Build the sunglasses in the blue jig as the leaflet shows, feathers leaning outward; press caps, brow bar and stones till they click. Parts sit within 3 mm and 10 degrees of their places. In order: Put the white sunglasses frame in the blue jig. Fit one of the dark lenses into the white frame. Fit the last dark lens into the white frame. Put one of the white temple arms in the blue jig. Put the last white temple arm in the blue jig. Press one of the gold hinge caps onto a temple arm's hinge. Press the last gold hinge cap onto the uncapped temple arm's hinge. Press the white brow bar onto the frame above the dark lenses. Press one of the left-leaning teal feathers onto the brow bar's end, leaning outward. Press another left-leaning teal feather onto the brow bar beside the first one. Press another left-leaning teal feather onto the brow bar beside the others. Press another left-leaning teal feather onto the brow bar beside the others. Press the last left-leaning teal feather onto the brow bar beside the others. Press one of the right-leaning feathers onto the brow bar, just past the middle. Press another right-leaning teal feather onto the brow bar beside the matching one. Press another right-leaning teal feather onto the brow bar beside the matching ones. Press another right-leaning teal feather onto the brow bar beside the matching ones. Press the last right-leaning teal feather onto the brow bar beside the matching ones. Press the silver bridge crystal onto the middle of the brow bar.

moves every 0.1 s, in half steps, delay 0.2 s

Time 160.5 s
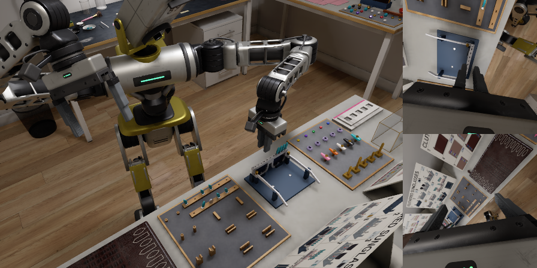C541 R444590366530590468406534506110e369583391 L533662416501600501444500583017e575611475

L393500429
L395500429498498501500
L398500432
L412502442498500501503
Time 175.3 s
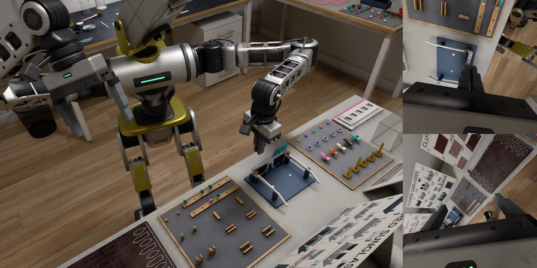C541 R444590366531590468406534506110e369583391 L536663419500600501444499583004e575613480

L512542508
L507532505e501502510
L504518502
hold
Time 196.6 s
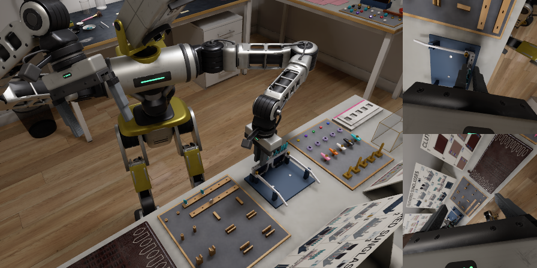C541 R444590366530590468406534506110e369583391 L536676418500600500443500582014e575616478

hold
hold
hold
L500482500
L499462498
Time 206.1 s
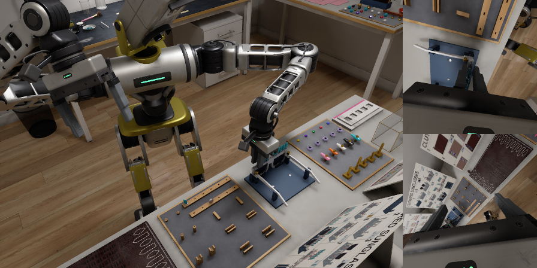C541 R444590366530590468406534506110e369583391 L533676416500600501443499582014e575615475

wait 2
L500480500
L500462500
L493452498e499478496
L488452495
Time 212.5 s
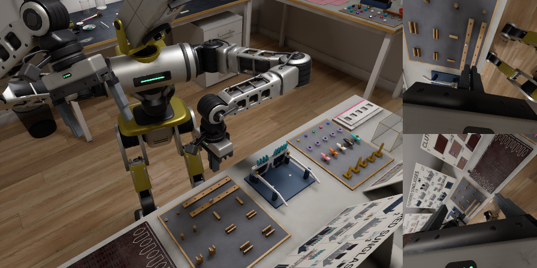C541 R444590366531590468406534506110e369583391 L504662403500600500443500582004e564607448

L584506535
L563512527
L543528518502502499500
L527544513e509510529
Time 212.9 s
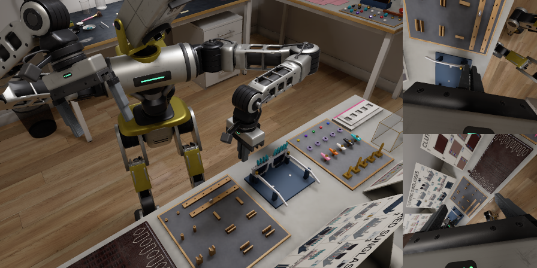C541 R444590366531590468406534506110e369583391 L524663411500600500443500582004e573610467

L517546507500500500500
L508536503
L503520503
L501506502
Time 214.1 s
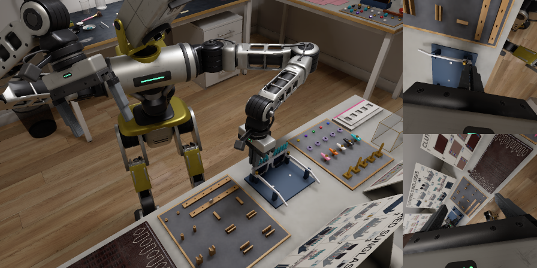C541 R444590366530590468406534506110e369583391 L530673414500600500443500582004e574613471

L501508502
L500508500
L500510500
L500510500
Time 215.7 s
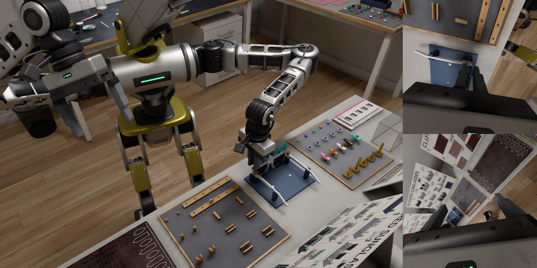C541 R444590366530590468406534506110e369583391 L530676414499600501444499583014e574615471

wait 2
L500478500
L500458500
L493450498
L485450492
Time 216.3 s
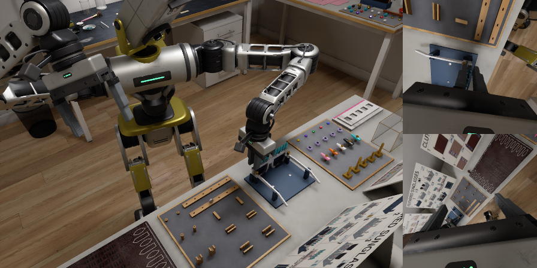C541 R444590366530590468406534506110e369583391 L530673414499600500444499583014e574613472

L474460483
L462474475500500500503
L447488467e477484438
L432496456e467480423
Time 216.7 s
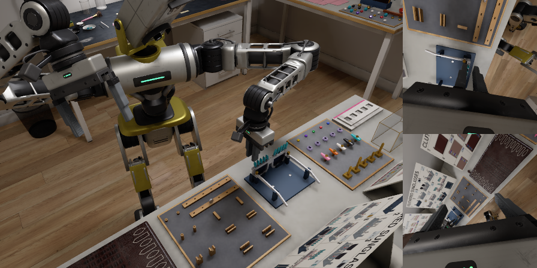C541 R444590366530590468406534506110e369583391 L526663412499600500444499583015e572610465

L420500448499498498500
L413502446
L424504453
L440508462498500501503
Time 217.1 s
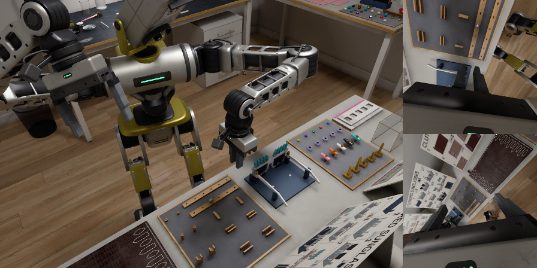C541 R444590366530590468406534506110e369583391 L510662402500600500443500582017e563607447

L455518473
L466528479
L476540484
L485552489
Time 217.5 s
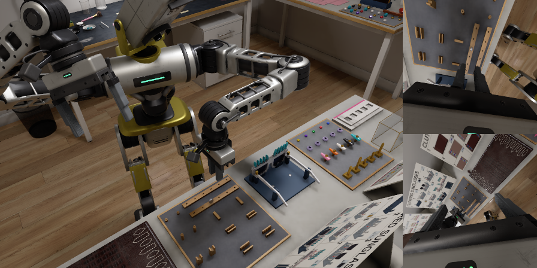C541 R444590366530590468406534506110e369583391 L498665394500600500443500582020e555608436

L493564495
L499570498e499528496
L500558500
L500540500
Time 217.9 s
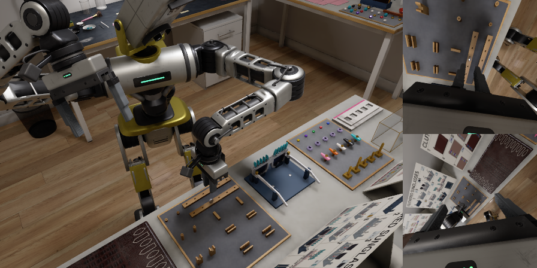C541 R444590366530590468406534506110e369583391 L495678392500600500443500582020e553615434

L500522500
hold
hold
hold
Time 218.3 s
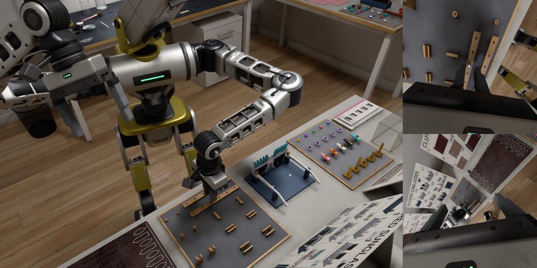C541 R444590366530590468406534506110e369583391 L495685392500600500443500582020e553617434

hold
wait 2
L500514500502498499497
L501526502502498499494
L500528503
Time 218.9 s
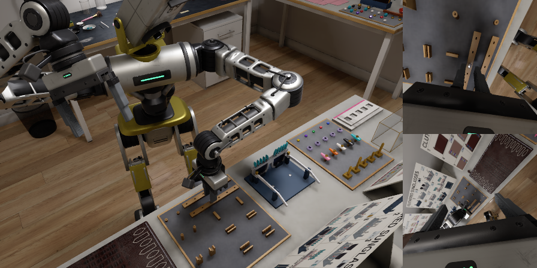C541 R444590366530590468406534506110e369582391 L495686392500600500443500582017e553618433

L500522500
L500514500
hold
hold
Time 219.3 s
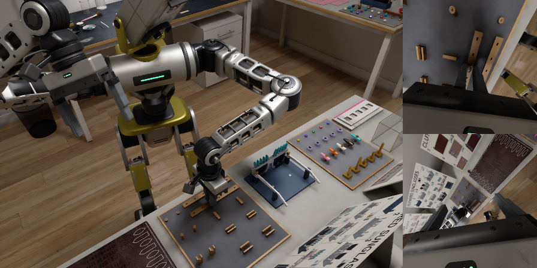C541 R444590366530590468406534506110e369582391 L495691392500600500442500582014e552620433

L500498500500500500486
hold
hold
hold
hold
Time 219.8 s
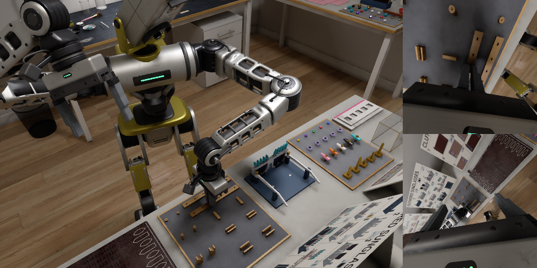C541 R444590366530590468406534506110e369582391 L495691392500600500442500582006e552620433

hold
L500482500
L500460500
L504446502
L507442505
L509446508e509466511
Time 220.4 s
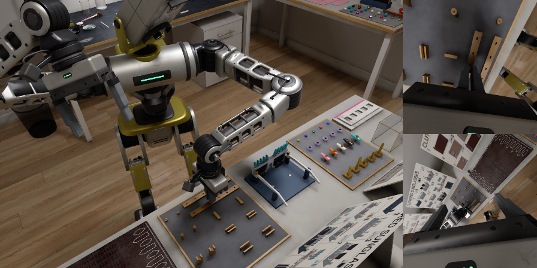C541 R444590366530590468406534506110e369582391 L495685392500600500442500582006e553617434

L514450509
L519454513
L523458514
L529466517
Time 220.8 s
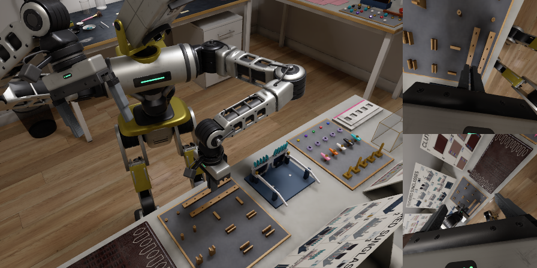C541 R444590366530590468406534506110e369583391 L498673394500600500442500582006e556611437

L531470520
L534474523
L538478525
L544484525500502500500
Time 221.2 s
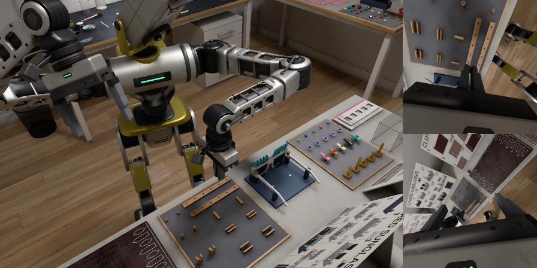C541 R444590366530590468406534506110e369583391 L504666398500600500442500582006e561608444

L549488532
L557494538
L567498543e535502573
L582500551e535504592
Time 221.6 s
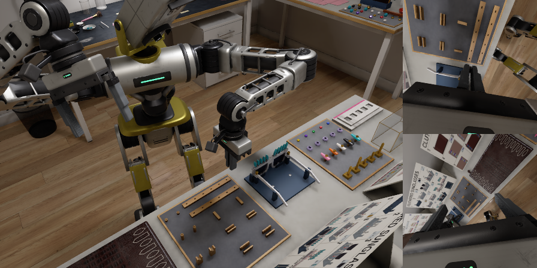C541 R444590366531590468406534506110e369583391 L514662405500600500443500582006e568608456

L593500560e533508610
L590500560
L580502552503502500500
L561510539
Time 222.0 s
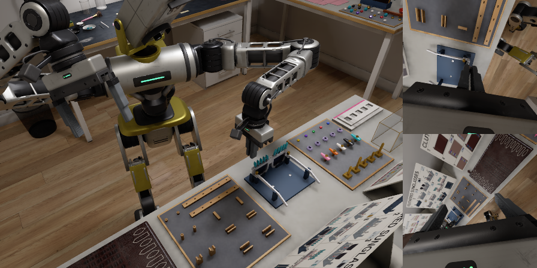C541 R444590366530590468406534506110e369583391 L533662416500600500443500582006e575610478

L542520527
L524538516
L512550508
L504548502
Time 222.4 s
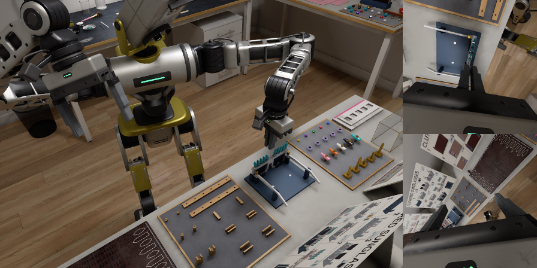C541 R444590366531590468406534506110e369583391 L545665424500600501444499583006e576614489

L502536499
L500520500
hold
hold
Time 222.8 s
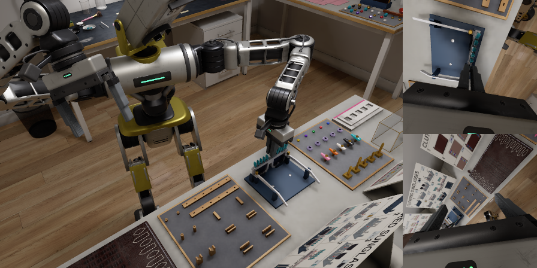C541 R444590366530590468406534506110e369583391 L546675425500600501444499583006e576615490

hold
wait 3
L502502499
L502506499
L500510500
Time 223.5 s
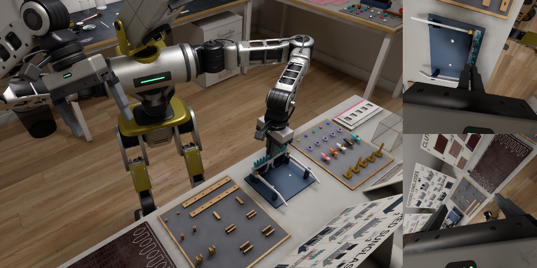C541 R444590366530590468406534506110e369583391 L546675425500600501444499583006e576616490

L500512500
L500512500
L500512500
L498514501
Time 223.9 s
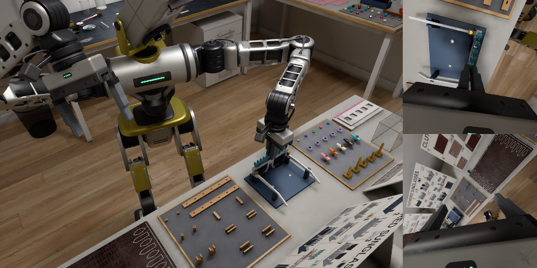C541 R444590366530590468406534506110e369583391 L546677425500600501444499583006e576616490

L498518501
L498520501
L500518500
hold
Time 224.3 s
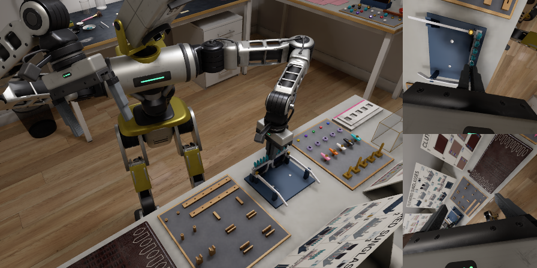C541 R444590367531590468406534506110e369583391 L546677425500600501444500583006e576616490

hold
L500510500500500500510
L498502501500500500508
L500500500
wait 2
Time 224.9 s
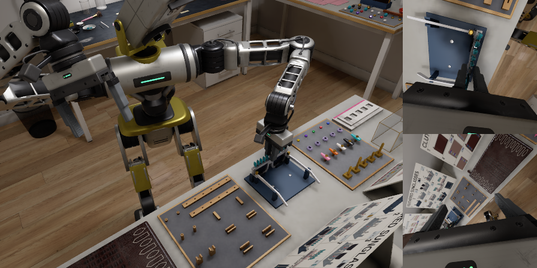C541 R444590366530590468406534506110e369583391 L546678425500600501444499583014e576616489

hold
hold
hold
L500482500
L500460500
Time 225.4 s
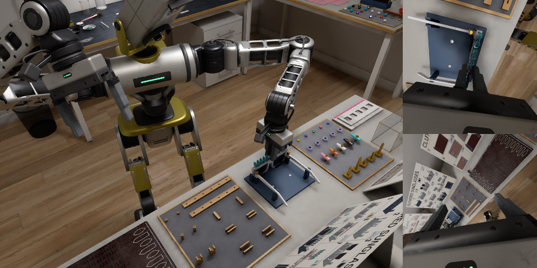C541 R444590366530590468406534506110e369583391 L546677425500600501444500583014e576616490

L498444501
L497436503501500502506
L492440509e500482506
L487452519500500500518
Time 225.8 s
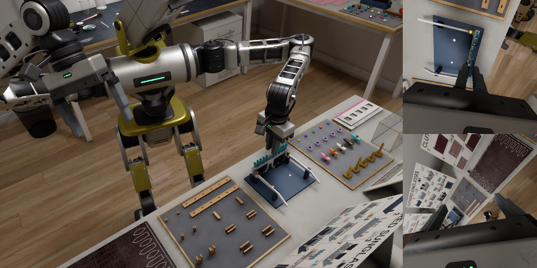C541 R444590366530590468406534506110e369583391 L546666425500600501444499583018e576614490

L478466533
L472476541500500500509
L475482535
L481490527
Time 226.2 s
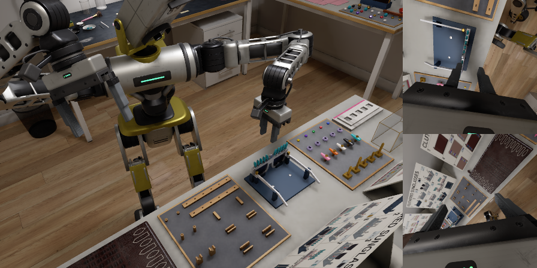C541 R444590366530590468406534506110e369583391 L541658431500600500444500583045e575612494

L491496514
hold
L500500500
hold
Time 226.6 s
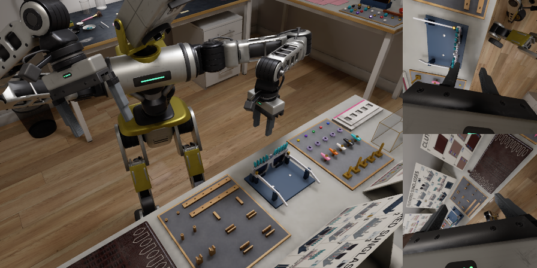C541 R444590366530590468406534506110e369583391 L539656435500600500444500583045e575612496

hold
hold
hold
hold
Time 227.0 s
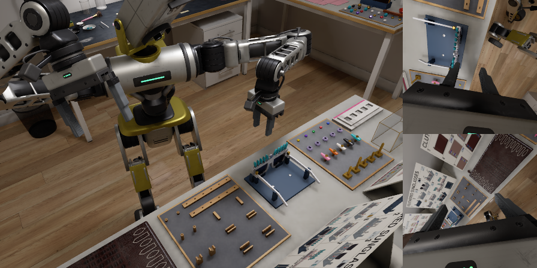C541 R444590366530590468406534506110e369583391 L539656435500600501444499583045e575612496

hold
hold
hold
hold
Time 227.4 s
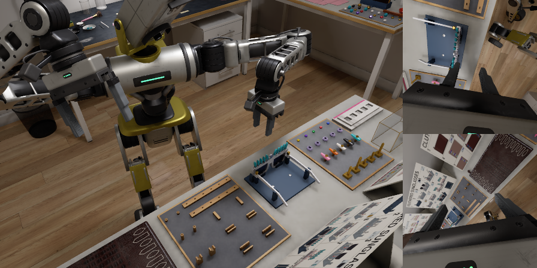C541 R444590366530590468406534506110e369583391 L539656435500600501444499583045e575612496

done
